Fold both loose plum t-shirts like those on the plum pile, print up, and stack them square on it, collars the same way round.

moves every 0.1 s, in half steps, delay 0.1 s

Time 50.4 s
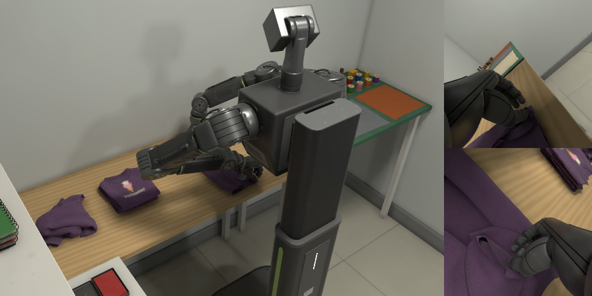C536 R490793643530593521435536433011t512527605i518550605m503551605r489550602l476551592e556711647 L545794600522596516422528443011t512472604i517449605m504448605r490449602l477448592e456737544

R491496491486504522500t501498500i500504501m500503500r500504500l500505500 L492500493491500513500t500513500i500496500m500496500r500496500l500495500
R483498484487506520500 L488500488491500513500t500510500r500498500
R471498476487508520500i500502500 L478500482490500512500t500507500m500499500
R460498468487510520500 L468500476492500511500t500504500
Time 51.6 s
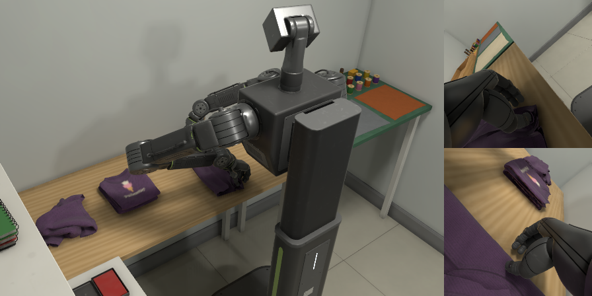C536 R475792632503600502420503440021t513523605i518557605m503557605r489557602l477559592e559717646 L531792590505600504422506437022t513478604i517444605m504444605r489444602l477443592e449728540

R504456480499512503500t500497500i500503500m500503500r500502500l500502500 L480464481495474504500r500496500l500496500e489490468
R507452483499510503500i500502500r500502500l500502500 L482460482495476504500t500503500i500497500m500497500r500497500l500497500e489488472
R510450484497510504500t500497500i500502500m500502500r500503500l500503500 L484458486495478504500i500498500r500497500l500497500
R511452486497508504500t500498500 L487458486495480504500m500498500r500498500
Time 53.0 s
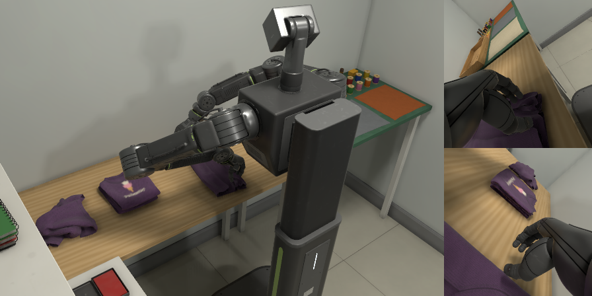C536 R477780628500600500414500449030t513518605i518560605m503561605r489561602l477563592e564707653 L525782586500600500438500422033t513484604i518438605m504437605r489437602l477435592e446726531

R612470515500512500500 L467498487500494500500
R622474509500514500500 L463498484500492500500
R630478501498516501500 L458500483500492500500
R632484491499516498500 L455500482500492500500
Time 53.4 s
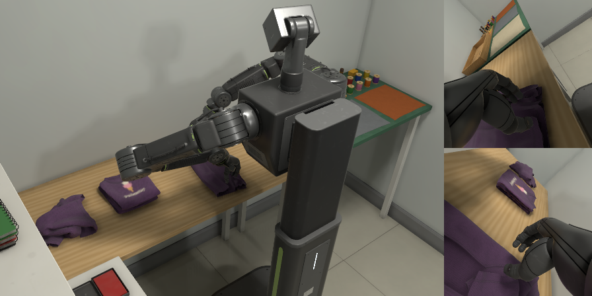C536 R492775630500600501411500454030t513518605i518560605m503561605r489561602l477563592e576698660 L520782584500600500440500420033t513484604i518438605m504437605r489437602l477435592e444723525

R631490481499518498500 L452500479499490503500
R629498468499520498500 L451500477499488503500
R625504459499524498500 L448502476500486500500
R622516454497526499500 L448504476500484500500
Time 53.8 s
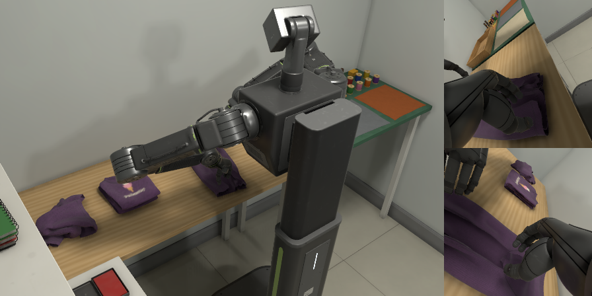C536 R513774628500600501407500463030t513518605i518560605m503561605r489561602l477563592e595697663 L513782581500600500444500417033t513484604i518438605m504437605r489437602l477435592e443718517

R617524452500526500500 L448506476500482500500
R611534450500526500500 L448508476500482500500
R605540446500524500500 L451508477501484502500
R598544446500524500500 L454508478501484502500
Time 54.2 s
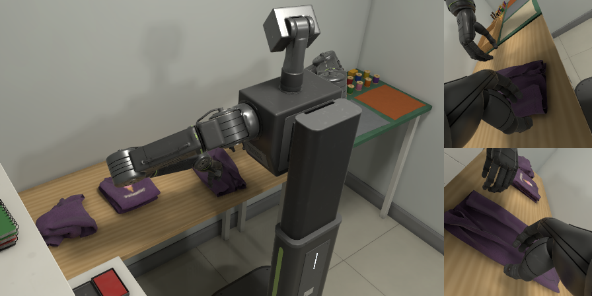C536 R531777621500600501403500476030t513518605i518560605m503561605r489561602l477563592e614706660 L504783577500600500452500412033t513484604i518438605m504437605r489437602l477435592e443713508

R586542449500520500500 L459508480500486500500
R560530464500514500500 L471506485
R534516479 L482504491
R514508491
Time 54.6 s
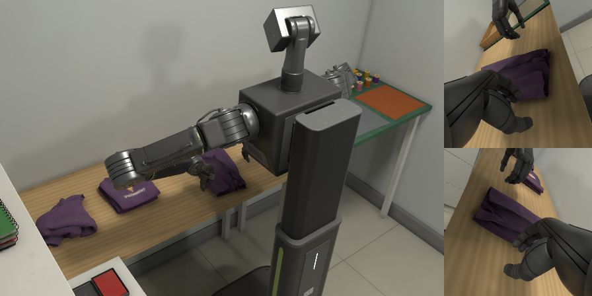C536 R545784613500600501401500487030t513518605i518560605m503561605r489561602l477563592e627714654 L498784574500600500459501409033t513484604i518438605m504437605r489437602l477435592e443710501

hold
hold
hold
hold
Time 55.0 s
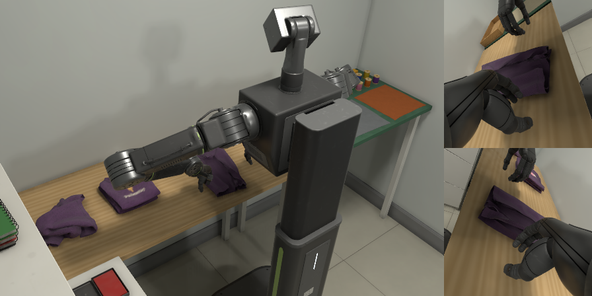C536 R546785612500600501401500489030t513518605i518560605m503561605r489561602l477563592e629715653 L497785574500600500459500409033t513484604i518438605m504437605r489437602l477435592e443709501

hold
R498500487498496505500t500501500m500499500r500499500l500499500 L512500503498496501500t500499500m500501500r500501500l500501500
R492500475496490511500t500502500i500498500m500498500r500498500l500498500 L521500507498490501500t500498500i500501500m500502500r500502500
R490500465494486516500t500507499i500497500 L529502510501486502500t500493499i500503500l500502500
R489502459492482520500t500502500i500498500m500498500r500498500l500498500 L535502512501484502500t500498500i500502500m500502500r500502500
